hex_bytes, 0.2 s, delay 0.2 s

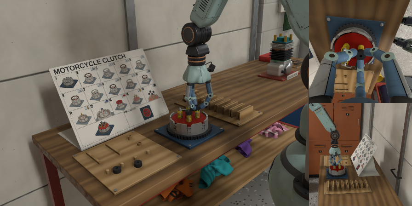R 128 387 939, 0 100 0, 26 0 -97, 18, tips 0 -17 146, 15 8 146, -15 8 146. Base. Camera 1334, -2 37 93, 100 6 0

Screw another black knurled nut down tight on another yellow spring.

7F98078068008007A2FA4800800800800800800800800800800800800
